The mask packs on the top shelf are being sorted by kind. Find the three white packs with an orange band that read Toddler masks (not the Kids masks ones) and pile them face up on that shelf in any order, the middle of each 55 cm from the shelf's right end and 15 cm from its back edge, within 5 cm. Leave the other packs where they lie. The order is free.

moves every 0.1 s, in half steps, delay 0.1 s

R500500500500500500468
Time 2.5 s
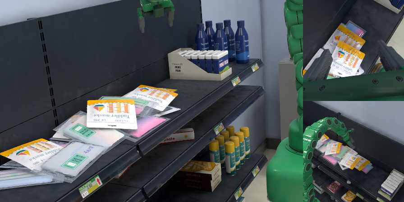C516 R499561682496580560598490519094e563493616

R496498492504494495500
R489496482511486487500
R485494474515480480500
R485494470516478478500
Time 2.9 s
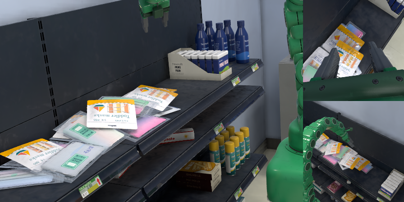C516 R497561680497577564595483525062e561494613

R483496469516476478500
R482496471516476478500
R482494471516478478500
R482494471516478478500
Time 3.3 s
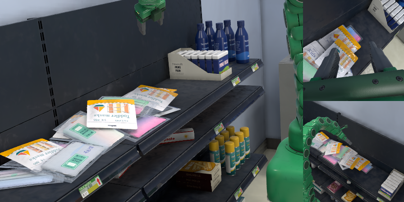C516 R493560673497568573585463538062e558496603

R484494473513480481500
R487496477512482483500
R491498484508488488500
hold
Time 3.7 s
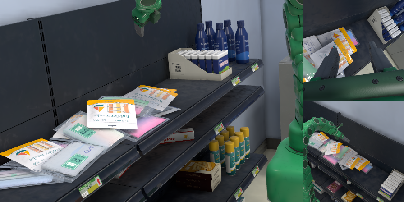C516 R490559668495561579572447545062e556499595

hold
R499500497
R482510484493496502500
R465524467486494504500
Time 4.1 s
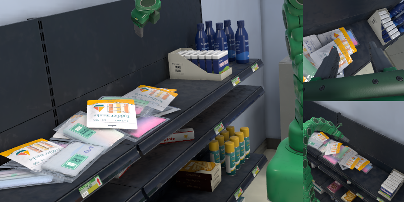C516 R489559666494561579571447546062e556499594

R447536451479492506500
R436546439474490508500
R432550433472490508500
R431548430472490508500
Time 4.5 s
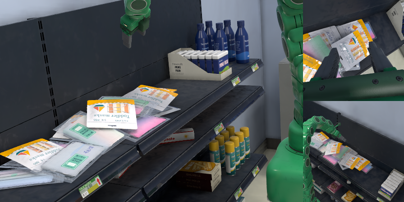C516 R477568654487573567570459558062e551499596

R429548430472488509500
R429548430472488509500
R429548430472488509500
R429548430470488509500
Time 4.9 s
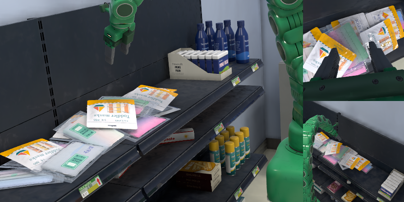C516 R461578639478584549567476570062e543502600

R429546428469488511500
R427546429471490511500
R429544430472490509500
R429544428472488509500
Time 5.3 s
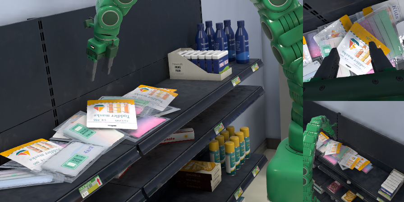C516 R446589623470591528562496578062e533507604

R429546428471488511500
R429544428471488511500
R432540431472488509500
R434540433473490510500
